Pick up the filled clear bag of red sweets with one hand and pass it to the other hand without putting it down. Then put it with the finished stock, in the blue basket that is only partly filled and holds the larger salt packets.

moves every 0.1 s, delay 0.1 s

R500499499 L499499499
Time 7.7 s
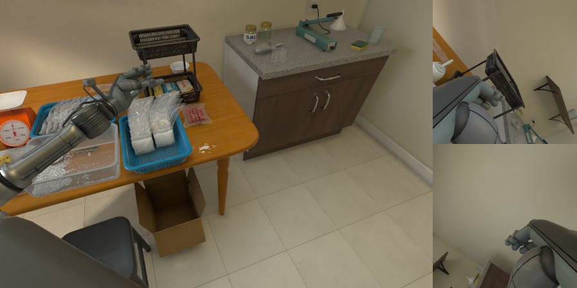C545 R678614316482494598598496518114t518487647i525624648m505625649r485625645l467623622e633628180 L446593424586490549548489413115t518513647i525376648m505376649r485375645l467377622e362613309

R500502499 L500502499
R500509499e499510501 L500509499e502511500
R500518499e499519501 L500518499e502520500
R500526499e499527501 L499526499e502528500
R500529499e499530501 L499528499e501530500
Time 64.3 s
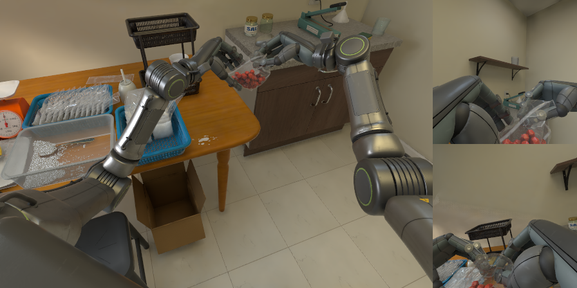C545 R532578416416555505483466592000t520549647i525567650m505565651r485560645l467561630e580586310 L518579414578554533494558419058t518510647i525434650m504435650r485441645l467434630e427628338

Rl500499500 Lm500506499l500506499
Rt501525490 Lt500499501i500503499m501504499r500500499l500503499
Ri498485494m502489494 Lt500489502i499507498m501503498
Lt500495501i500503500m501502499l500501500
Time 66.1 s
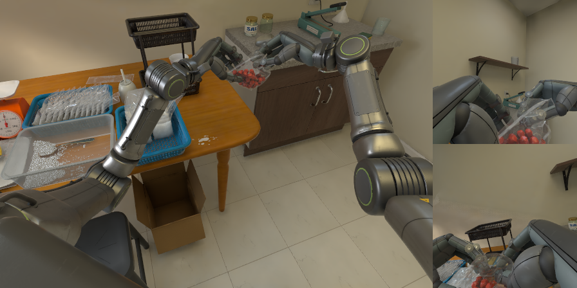C545 R532578416416555505483466592000t520548648i525567649m504565651r485560646l467560630e580586310 L517580414578554533494558419026t517480648i525435649m505438650r484441645l467441630e426628338

Lt503469493i498519494
Lt503469493i498519494
Lt503469492i498520492m501512494r501505497
Lt503468492
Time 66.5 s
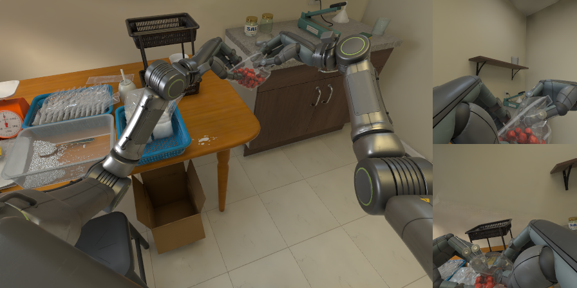C545 R532578416416555504483466592000t520548648i525567650m504565651r485560646l467560630e580586310 L517580414577554533494558419019t517476648i527440650m504439651r485441645l467441630e426628338

Rt501526489 Lr501505498
Rr501495498 Lt503468492r501503499
Lt503467492i496516493
Lr501503498
hold
hold
Lr500503499
Lt504468491
hold
Lr501503499
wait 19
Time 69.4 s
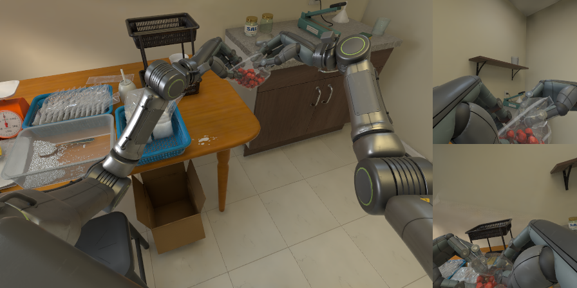C545 R532578416416555504483466592001t520548648i525567650m504565652r485560646l467560630e581586310 L517580414578554533494558419016t517473648i527440650m503440651r485442645l467441630e426628338

hold
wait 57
R501498498500500500500
hold
hold
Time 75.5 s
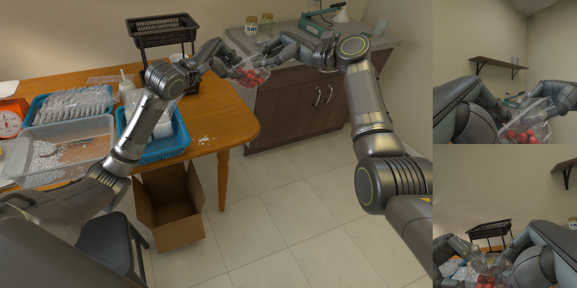C545 R532578416417555504482466592001t520548648i525567650m504565652r485559645l467560630e581585310 L517580414578554533494558419015t517472648i527440650m503440651r485442645l467441630e426628338

R500498498
hold
Rt500516494i500493497m501496497r499504500l498507502
Rt498485502i501518502m500515500r498528503l495527504
Rt498457501i500535501m500537499r498549500l498547499
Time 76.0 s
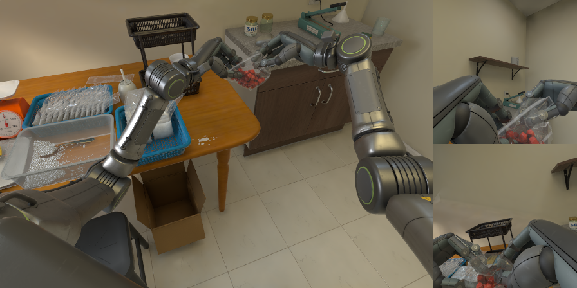C545 R532578416417555504482466592011t519543649i525572650m505571652r484569647l464570633e581585310 L517580414577554533494558419013t517471648i527441649m504441650r485443644l467441630e426628338

Rt499453499i500539500m500540498r500540499l502542495
Rt501459496i499533497m501531497r502523498l503524494
Rt502474494i500516497m501517497r502513498l503512495
Rt501486496i500505499m500507499
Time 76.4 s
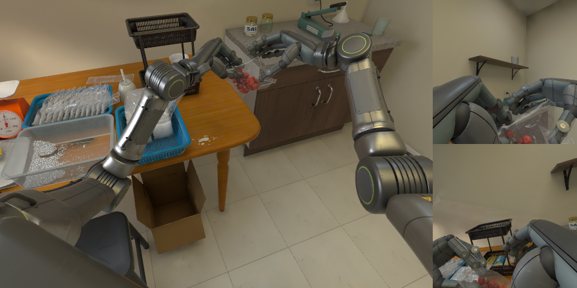C545 R532578416417555504482466592106t518489646i525615649m505613649r485610646l466612628e581585310 L517580413577554533494558419010t517470648i526443649m504442650r485443644l467441630e427628338

Rm500502500
Rt500501500 Lt503472492
R500499498t500509503
Rt500511504
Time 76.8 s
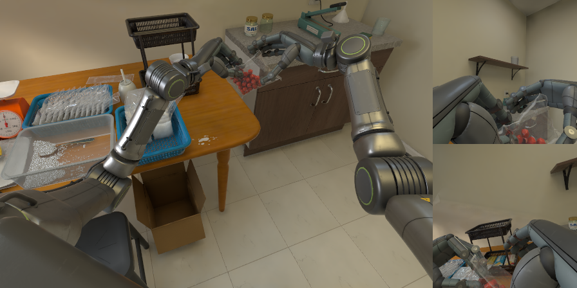C545 R532578416416555504482466592110t518487645i525615649m505615649r485615645l467616626e581586310 L518580413578554533494558419002t519463647i526445648m504443649r486444644l467441630e427628338

Rt500510503
hold
hold
hold
